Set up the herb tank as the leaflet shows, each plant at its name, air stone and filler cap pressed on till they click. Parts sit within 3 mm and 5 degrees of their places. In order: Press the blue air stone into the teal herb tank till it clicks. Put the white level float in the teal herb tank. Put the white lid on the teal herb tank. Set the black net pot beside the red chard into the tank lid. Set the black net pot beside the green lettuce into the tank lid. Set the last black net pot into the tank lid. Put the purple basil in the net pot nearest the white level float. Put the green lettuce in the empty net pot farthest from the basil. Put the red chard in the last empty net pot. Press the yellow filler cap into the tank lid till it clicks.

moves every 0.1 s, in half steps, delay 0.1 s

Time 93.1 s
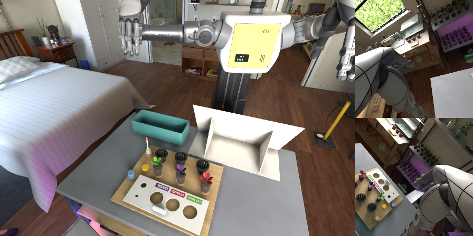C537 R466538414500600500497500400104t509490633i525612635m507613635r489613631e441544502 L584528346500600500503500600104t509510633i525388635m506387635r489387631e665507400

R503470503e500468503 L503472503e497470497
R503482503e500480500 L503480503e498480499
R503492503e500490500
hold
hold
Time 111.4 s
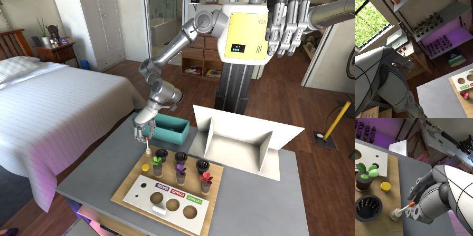C537 R467636399500600500421500438013t516536635i526565636m507565636r489543571e462595501 L556522360500600500520500598104t509510633i525388635m506387635r489387631e646500398

Rt501505500i500493500m500495500
Rt501505500i500494499m500495500
R502494501t501505500i500496499m500494500
R503478502t500503499i500497499m500499499
R503454502m500499498r500500498
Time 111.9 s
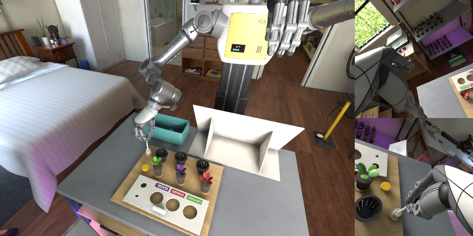C537 R467636399500600500421500438000t517542635i526556636m507558636r489543571e462595501 L556522360500600500520500598104t509510633i525388635m506387635r489387631e646500398

R503426502r500500497
R501404503t500504499i499496499m500497499
R497392512e472456481
R494392526
R483422557
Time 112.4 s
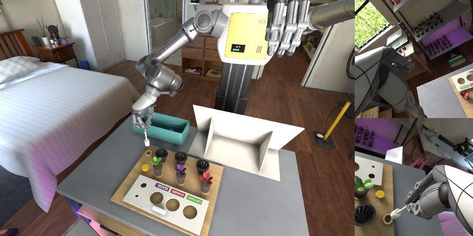C537 R466617400500600499421500438000t517543634i526554635m507557635r489543568e458589498 L556522360500600500520500598104t509510633i525388635m506387635r489387631e646500398

R473456586
R466482605
R464492609
R466498610
R466500610
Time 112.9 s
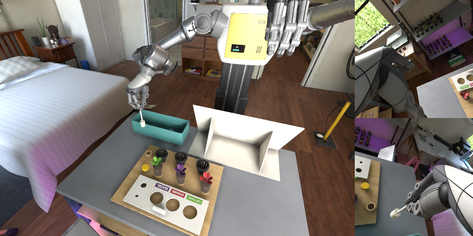C537 R459606421500600499421500438000t517544634i526553635m507557635r489543568e452581518 L555522360500600500520500598104t509510633i525388635m506387635r489387631e646500398

R467510604e506472620
R468522597
R479552571
R490578541502500501500
R498580515
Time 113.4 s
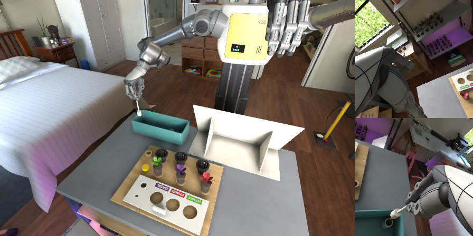C537 R451611445501600499421500438000t517544634i526553635m507557635r489543568e455577548 L556522360500600500520500598104t509510633i525388635m506387635r489387631e646500398

R501560503
R503530499
R503508502
hold
hold
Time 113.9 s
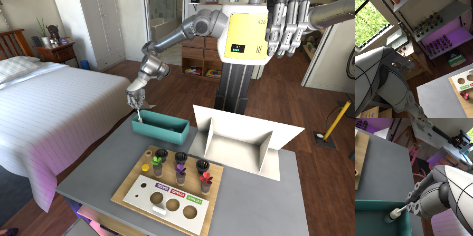C537 R450624447500600500421500438000t517544634i526553635m507557635r489543568e459583552 L556522359500600500520500598104t509510633i525388635m506387635r489387631e646500398

hold
hold
R503498499
hold
hold
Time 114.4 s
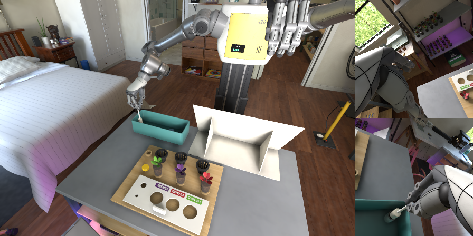C537 R450624447500600500421500438000t517544634i526553635m507557635r489543568e460583552 L556522360500600500520500598104t509510633i525388635m506387635r489387631e646500398

R503498502
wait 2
R501498503
R499500502
R499506502
R502512501
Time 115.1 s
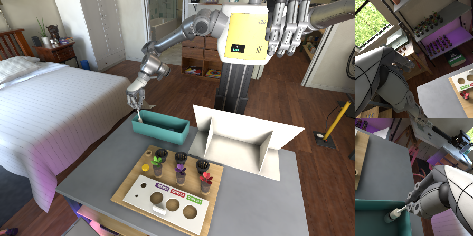C537 R450625447500600500421500438000t517544634i526553635m507557635r489543568e460584552 L556522360500600500520500598104t509510633i525388635m506387635r489387631e646500398

R503514502
R503514502
R503522502
R505534503
R505538503e510514499
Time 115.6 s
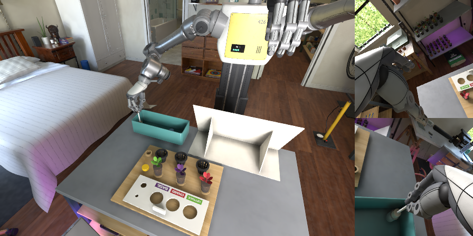C537 R450630447500600500421500438000t517544634i526553635m507557635r489543568e461586552 L556522360500600500520500598104t509510633i525388635m506387635r489387631e646500398

R505536503
R503522502
hold
hold
Rm500499500r500501499
Rt500500499i500503500m500501500r500501500
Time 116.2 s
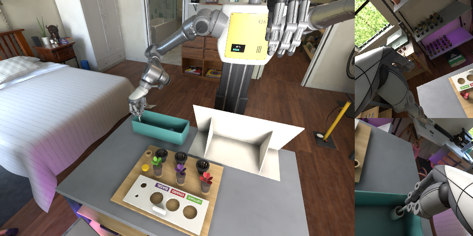C537 R450636447500600500421500438000t517544634i526553635m507557635r489543568e463589552 L556522360500600500520500598104t509510633i525388635m506387635r489387631e646500398

Rt499495500i500509501m500506500r500500502
Rt499491500i501512501m500509500r500499503
Ri502512500m500509500r500499503
Ri500509500m500507501
Ri499503500m500502501
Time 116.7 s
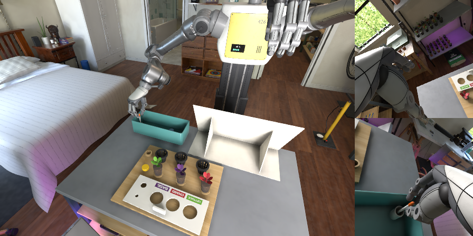C537 R450637447500600500421500438014t516536634i527565635m507566635r489543571e463589552 L556522360500600500520500598104t509510633i525388635m506387635r489387631e646500398

hold
R503494502m500499500
R503476499500498500500
R506456490
R515446458500494500500
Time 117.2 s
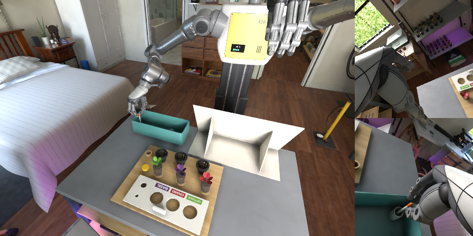C537 R450634447500600500422500438016t516535634i526567635m507567636r489543572e463588552 L556522360500600500520500598104t509510633i525388635m506387635r489387631e646500398

R525450426500490500500t500499500
R532460403500488500500
R535476393500488500500
R534486390500488500500e491514381
R536490391500488500500
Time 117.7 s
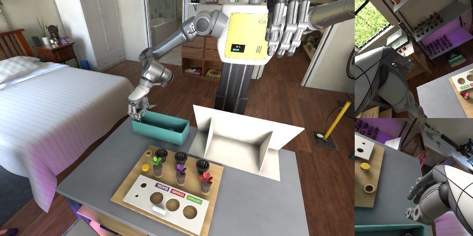C537 R457625424500600500428500431017t516534634i526567635m507567636r489543572e457589532 L556522359500600500520500598104t509510633i525388635m506387635r489387631e646500398

R536492391498488499500
R536496391497486501500i500501500m500501500
R536498391497486501500
R537498390498488499500t500499500
R537498390498488499500
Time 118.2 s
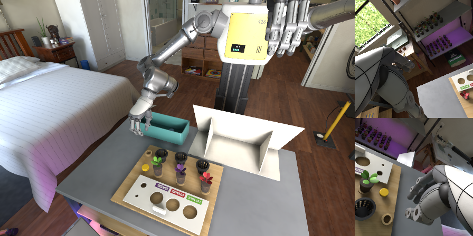C537 R465624395500600501436501423018t516534634i526568635m507568636r489543572e460592503 L556522360500600500520500598104t509510633i525388635m506387635r489387631e646500398

R537498390497488501500i500501500e531494395
R536498391497488501500
R536496391497488501500m500501500
R538498392497488501500
R536502391497488501500t500499500
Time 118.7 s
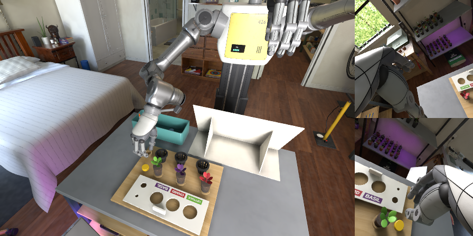C537 R474624366500600501445501417020t516533634i526569635m507569636r489543572e468590475 L556522360500600500520500598104t509510633i525388635m506387635r489387631e646500398

R535510393497488501500
R534520395497488501500
R534534399497488501500
R532550407496488500500
R527572427496488500500
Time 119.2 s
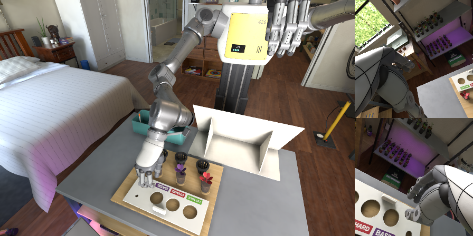C537 R483629338500600502454502411021t515532634i526569635m507569636r489543572e484585451 L556522360500600500520500598104t509510633i525388635m506387635r489387631e646500398

R519586448496488502500i500501500
R511580477496492502500
R506560494
R501536505497498501500
hold
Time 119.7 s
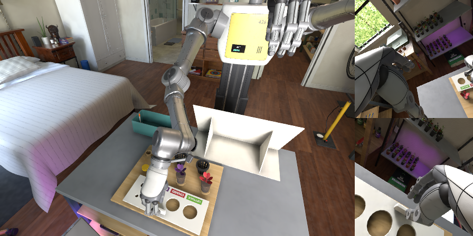C537 R486647327500600501461501408021t515532634i526570636m507569636r489543572e500583439 L556522360500600500520500598104t509510633i525388635m506387635r489387631e646500398

hold
hold
R502498504
hold
R504504505
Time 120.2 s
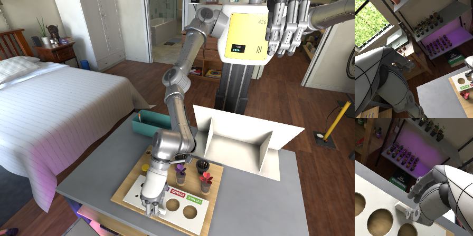C537 R486648328500600500461500408021t515532634i526570636m507569636r489543572e501583439 L556522360500600500520500598104t509510633i525388635m506387635r489387631e646500398

R505518508
R505528508498500499500t500501500i500499500
R504530505
R504520505
R504506505
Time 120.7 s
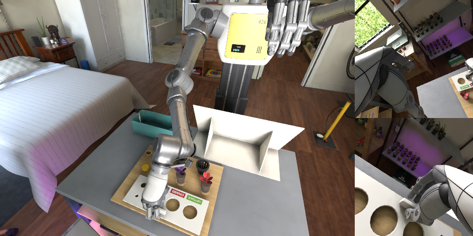C537 R486655328501600500461500408020t516533634i526569636m507569636r489543572e504584438 L556522360500600500520500598104t509510633i525388635m506387635r489387631e646500398

hold
hold
Rt500503500i500496500m500496500
Rt501504500i500495500m500494500
Rt501504500i500494500m500494500
Rt501504500i500494500m500494500
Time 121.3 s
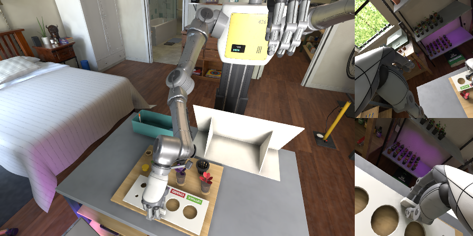C537 R486655328500600500461500408014t516535634i526566636m507566636r489543572e505584438 L556522360500600500520500598104t509510633i525388635m506387635r489387631e646500398

Rt501504500i500494500m500494500
Rt500499500i500494500m500494500
Rt500504499i499497499m500497498
Rt501513496i498495498m499495497r500501497
Rt502521492i498494496m499494495r500500497
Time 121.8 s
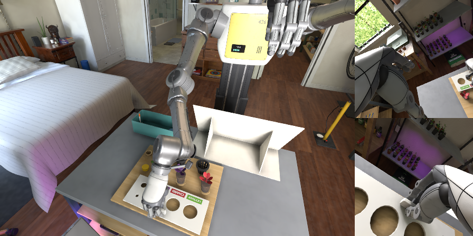C537 R486655328500600500461500408007t516535635i526559636m507559636r489543572e505584438 L556522360500600500520500598104t509510633i525388635m506387635r489387631e646500398

Rt502522492i498492496m499492495r500500497
R501484505t502521492i498490496m500490495r500500497
R501462505t502519493r500500497
R500432504t502519493r500500497e467482501
R497406505503500499500t502520493m499491496r500501497
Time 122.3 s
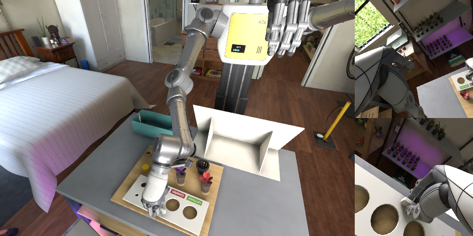C537 R486653328500600500461500408005t517538634i525560635m507559635r489544566e503585439 L556522360500600500520500598104t509510633i525388635m506387635r489387631e646500398

R491388511t502520493r500501497
R484384523504498498500t502521493r500501497
R476394541505498499500t502521492r500501497
R466410561506500497500t502521492i499491497
R458430582t502521492r500501499e425490553
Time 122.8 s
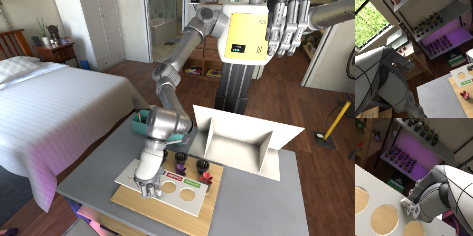C537 R482627332500600501462501408005t516538634i525559635m507559635r489545562e488580445 L556522360500600500520500598104t509510633i525388635m506387635r489387631e646500398

R453452595504498498500t502521492r500501499
R452474604506498497500t502521492
R455490608t502521492
R462496612506500497500t502521492
R468498613t502521492
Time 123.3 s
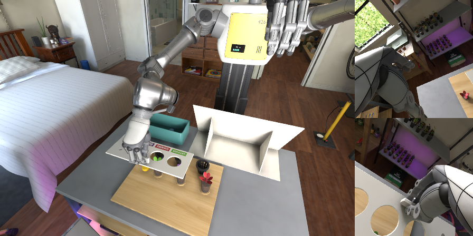C537 R470617356502600504462504408005t516538634i526559635m507559635r489546560e468581465 L555522360500600500520500598104t509510633i525388635m506387635r489387631e646500398

R477496614506500497500t502521492
R485498616t502521492
R494498617506498497500t502521492e460492595
R503500618t502521492e465488595
R512498618508500498500t502521492
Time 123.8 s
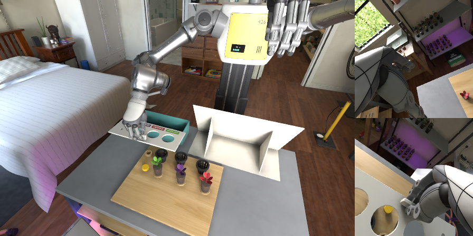C537 R465617385503600506463507408005t516538634i526559635m507559635r489546560e456582492 L556522360500600500520500598104t509510633i525388635m506387635r489387631e646500398

R520498616t502521492
R527500616506500497500t502521492
R530504615506498497500t502521492
R529512612t502521492
R529524605505500499500t502521492
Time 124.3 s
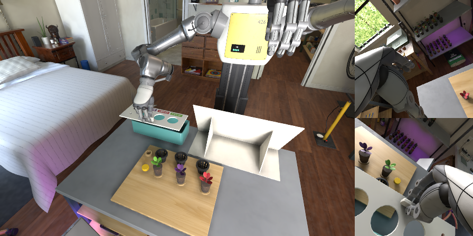C537 R469617415504599510463511408005t516538634i526559635m507559635r489546560e450579518 L556522360500600500520500598104t509510633i525388635m506387635r489387631e646500398

R522534580505500499500t502521492m499492497
R514542548t502521492
R507534520t503522492
R504518505504500498500t503522492
Rt503522492
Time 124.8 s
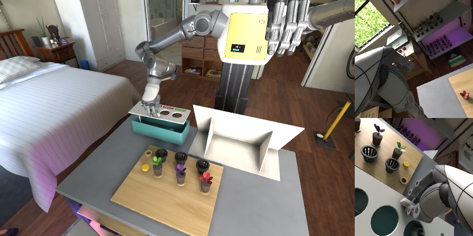C537 R474626433505599512464513408005t516538634i526559635m507559636r489546560e453580535 L556522360500600500520500598104t509510633i525388635m506387635r489387631e646500398

Rt503522492
Rt503522492
Rt503522492
Rt503522492
R502496504t503522492
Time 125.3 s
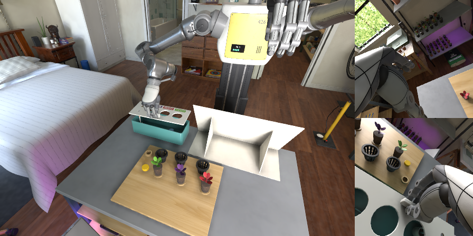C537 R474626433506599513464514408005t516538634i526559635m507560636r489546560e453580534 L556522360500600500520500598104t509510633i525388635m506387635r489387631e646500398

Rt503522492
Rt503522492
Rt503522492
Rt503522492
R502498501499500502500t503522492
R502502497498504503500t503522492
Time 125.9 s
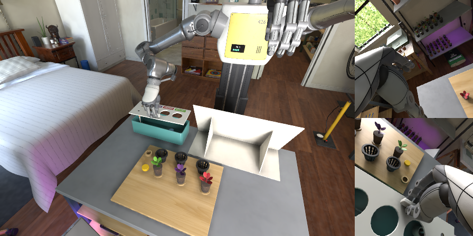C537 R474626433506599513464514408005t516538634i526559635m507560636r489546560e453580535 L556522360500600500520500598104t509510633i525388635m506387635r489387631e646500398

R501508494497506505500
R502514497497504505500
R504516500497502505500
R504518505493500508500
R503516506489500510500
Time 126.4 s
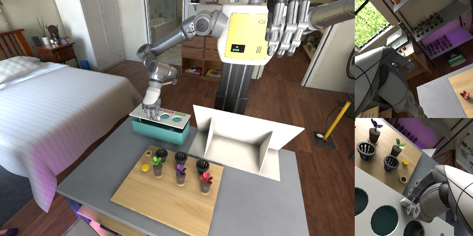C537 R473630431502599510460510409005t516538634i526559635m507560636r489546560e455584534 L556522360500600500520500598104t509510633i525388635m506387635r489387631e646500398

R503510506493500508500
hold
hold
R503498499500500500500
hold
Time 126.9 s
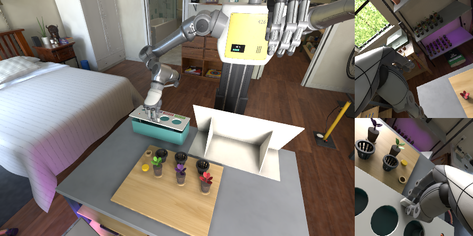C537 R473632432497600506460504408005t516538634i526559635m507560636r489546560e457587537 L556522360500600500520500598104t509510633i525388635m506387635r489387631e646500398

R502502501
R502506501
R502508501
R503508502
R507506504
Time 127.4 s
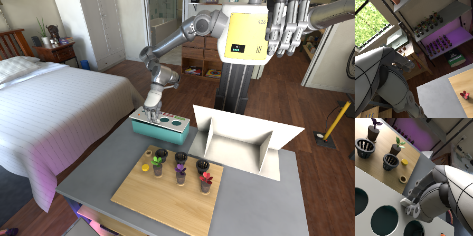C537 R473634432497600506460504408005t516538634i526559635m507560636r489546560e458588537 L556522360500600500520500598104t509510633i525388635m506387635r489387631e646500398

R509502505501500498500
R507504504505500496500
R503510499506500494500
R499514497509500493500
R498512499510500492500
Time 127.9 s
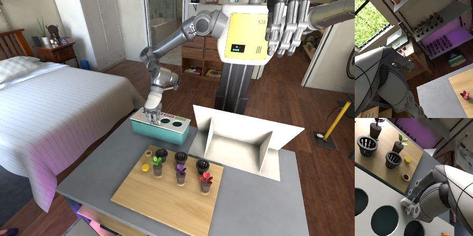C537 R474637432501600509460508409005t516538634i526559636m507560636r489546560e458589536 L556522360500600500520500598104t509510633i525388635m506387635r489387631e646500398

R501506498
R500500500
hold
hold
hold
R502500501t503517494i498494497m499493497
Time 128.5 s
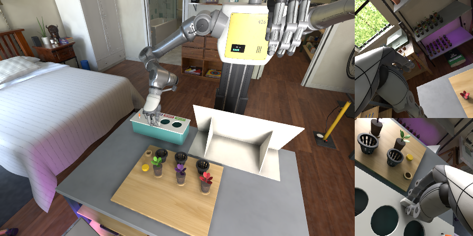C537 R473638431504599512461512409005t516538634i526559635m507560636r489546560e457588535 L556522360500600500520500598104t509510633i525388635m506387635r489387631e646500398

Rt501506498i499498499m500498499
Rt500499500i500501500m500501500
hold
Ri500501500m500501500
Rt500500499i500502500m500501500
Rt500498499i500504500m500503500
Rt499494500i501510501m500508500r500499503
Rt499495500i500510500m500507500r500498506
Rt500498500i500510500r500498508
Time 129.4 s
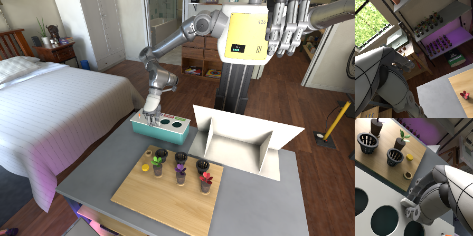C537 R473639431504599512460513409014t516533634i526563635m507564635r489546561e457588534 L556522360500600500520500598104t509510633i525388635m506387635r489387631e646500398

R502496501t500502500i499505500m499501500r500498507
R502476501i500499500m499501500r500499505
R504452500500498500500t500499500i500499500m499503500
R508434498498486499500t500499500i500499500m500502500
R515424490497472498500t500498500i500501500m500502500
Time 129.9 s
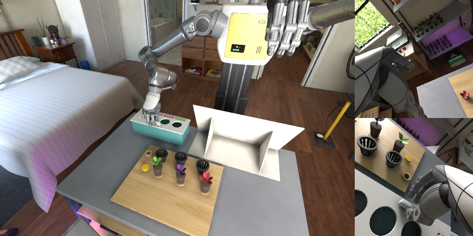C537 R473634431504599512461513409021t516532634i526570635m506569635r489543571e456586534 L556522360500600500520500598104t509510633i525388635m506387635r489387631e646500398

R528428477497464498500t500497500i500502500m500502500
R539442465498462499500r500500501
R549458452498460499500t499496500i500503500m500504500
R555472446497460498500t500498500i500502500m500502500
R559484444497460498500t499496500i500504500m500504500
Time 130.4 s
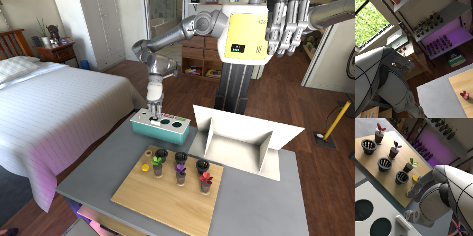C537 R481619424501599511490511401028t515528634i526573635m506573635r489543571e449576526 L556522360500600500520500598104t509510633i525388635m506387635r489387631e646500398

R560490445497460498500t500499500i500502500m500502500
R561494443496460495500t499496500i500504500m500505500
R560496445496462495500t500499500i500501500m500502500
R561498443495462497500t499495500i500504500m500504500
R561498443497460498500t500498500i500502500m500501500
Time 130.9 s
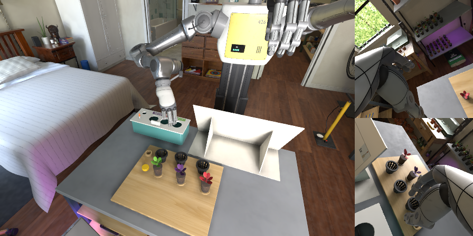C537 R495617409500600509526508404037t514524634i526577635m506578635r489543572e450577507 L556522360500600500520500598104t509510633i525388635m506387635r489387631e646500398

R561498443497460498500t499495500i500505500m500504500
R560496445497460498500t500499500i500501500m500501500
R560496445495460497500t499496500i500504500m500504500
R559498444495462497500t500499500i500501500m500501500
R559502444497462498500t499496500i500504500m500504500
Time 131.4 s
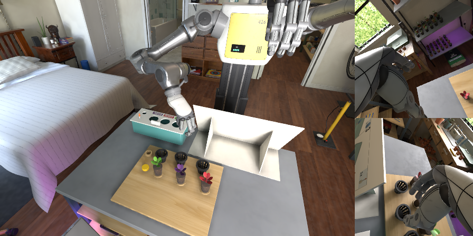C537 R510617394498600506558506419045t514520634i526582635m506582635r489543572e455579487 L556522360500600500520500598104t509510633i525388635m506387635r489387631e646500398

R559508447497462498500t500499500i500501500m500501500
R557522450497460498500t499496500i500504500m500504500
R551534453495460497500t500499500i500501500m500501500
R541548462495462497500t499496500i500504500m500504500
R533560471497462498500t500499500i500501500m500501500
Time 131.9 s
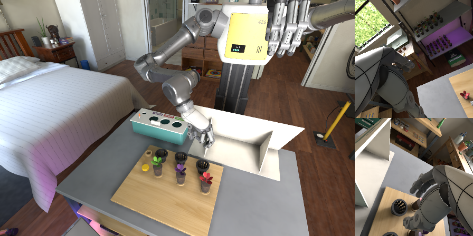C537 R524622379499600503583502445054t513516634i526586635m507586635r489543572e465580468 L556522360500600500520500598104t509510633i525388635m506387635r489387631e646500398

R522572483497464498500t499496500i500504500m500504500
R512574491497468498500t499493500i500506500m500506500
R506568501497480501500i500506500m500506500
R503552502
R501530503
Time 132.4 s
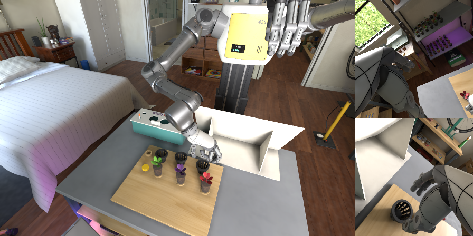C537 R529640374500600501596500471067t512509634i526593635m507593635r489543572e474585461 L556522360500600500520500598104t509510633i525388635m506387635r489387631e645500398

hold
hold
R503496502
R503500502
R503510502
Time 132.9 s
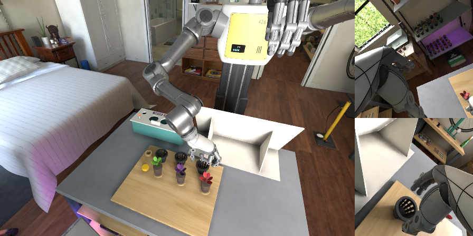C537 R529644374500600500596500471070t512508634i526594635m507594635r489543572e475586461 L556522360500600500520500598104t509510633i525388635m506387635r489387631e646500398

R503520502t500501500i500499500m500499500
R503524502
R503522502
R501512503
hold
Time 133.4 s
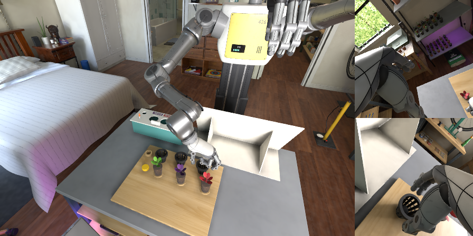C537 R529649374500600500596500471068t512509634i526593635m507593635r489543572e477588461 L556522360500600500520500598104t509510633i525388635m506387635r489387631e646500398

hold
R503498502i500497500m500498500
Rt501504500i500494500m500495500
Ri500494500m500495500
Ri500495500m500495500
Rt501504500i500495500m500495500
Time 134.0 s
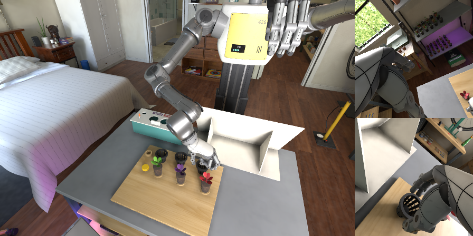C537 R529650374500600500596500471059t512512634i526587635m507588635r489543572e477589461 L556522360500600500520500598104t509510633i525388635m506387635r489387631e646500398

Rt501504500i500495500m500495500
Rt501504500i500495500m500495500
Rt500500499i499500500m500499500
Rt500505499i499499500m500499499r500500499
Rt501510499i499497500m500497499r500500497
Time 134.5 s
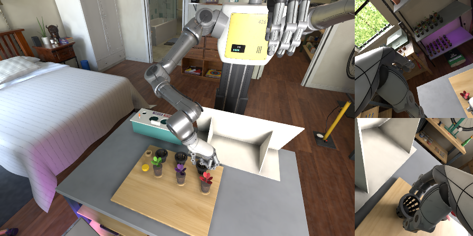C537 R529650374500600500596500471053t513513634i526583635m507584636r489543572e477589461 L556522360500600500520500598104t509510633i525388635m506387635r489387631e646500398

R502494501t501512499i500495499m500495498
R501476503t500511499r500500497
R501452503t500511499i500493499m500493499r500500497
R494422506500502500500t500511499r500500497
R485404514t500512499r500500497
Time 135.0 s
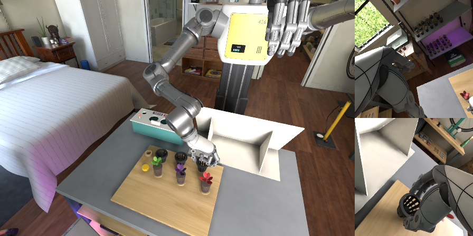C537 R529643374500600500596500471050t513516634i526582635m507583635r489543567e475587461 L556522360500600500520500598104t509510633i525388635m506387635r489387631e646500398

R463404527500504500500t500512499i499495500r500501497
R443420541t500512499r500501497
R423448552501504498500t500512499r500501497
R414472563t500511499
R416490576503502499500t500511499r500501498
